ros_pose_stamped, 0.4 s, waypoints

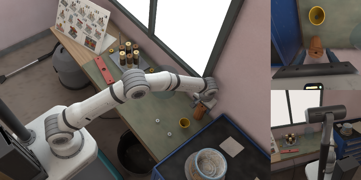R 705 -299 128, 14 1 -99, -3 100 0, 70. Base. Camera 8 -555 1285, 36 41 -84, 75 -66 0
pose: {position: {x: 0.7046, y: -0.2994, z: 0.1276}, orientation: {x: -0.014, y: 0.997, z: 0.002, w: 0.072}}
gripper: {position: 0.0698}
base: {forward: 0.0000, left: 0.0000, turn_left: 0.000}

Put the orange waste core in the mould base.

pose: {position: {x: 0.7048, y: -0.2994, z: 0.1273}, orientation: {x: -0.014, y: 0.997, z: 0.002, w: 0.072}}
gripper: {position: 0.0264}
